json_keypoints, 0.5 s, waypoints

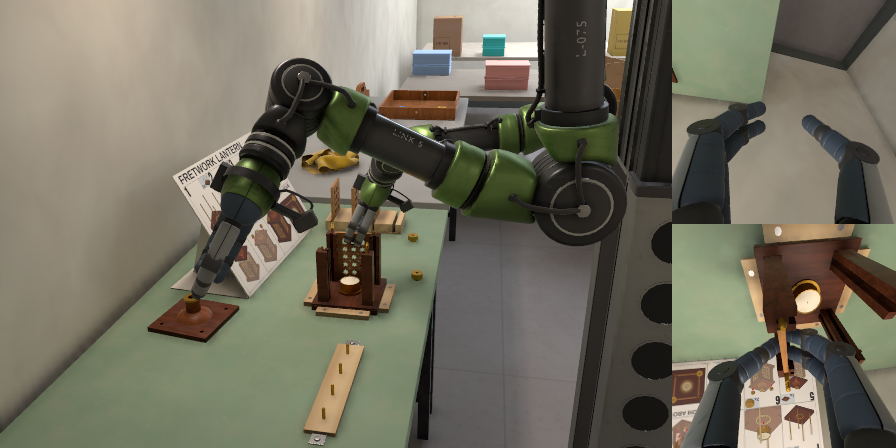R 395 -245 899, 39 9 -92, -4 100 8, 1, tips 0 -11 145, 12 8 146, -12 8 146. L 444 355 1104, 46 17 -87, -20 98 9, 40, tips 0 29 145, 12 -28 146, -12 -28 146. Base. Camera 135 976 1441, 22 -90 -38, -97 -23 -3
{"right": {"points": [347.8, -255.6, 1009.2, 395.2, -255.7, 898.5, 394.3, -234.3, 900.1], "thumb": [0.0, -10.8, 144.8], "index": [11.5, 7.6, 146.1], "middle": [-11.5, 8.0, 146.1]}, "left": {"points": [388.7, 335.0, 1208.1, 438.6, 384.6, 1106.4, 450.3, 326.3, 1101.2], "thumb": [0.0, 28.8, 145.4], "index": [11.5, -28.0, 146.5], "middle": [-11.5, -27.9, 146.3]}, "base": [0.0, 0.0, 0.000]}

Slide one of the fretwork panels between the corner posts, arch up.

{"right": {"points": [347.9, -255.7, 1010.0, 395.4, -258.0, 899.1, 394.2, -232.3, 901.0], "thumb": [0.0, -13.6, 145.0], "index": [11.5, 10.0, 146.3], "middle": [-11.5, 10.7, 146.2]}, "left": {"points": [388.5, 335.0, 1208.1, 438.4, 384.7, 1106.4, 450.1, 326.2, 1101.2], "thumb": [0.0, 28.7, 145.3], "index": [11.5, -28.2, 146.3], "middle": [-11.5, -28.0, 146.2]}, "base": [0.1, -0.1, 0.000]}
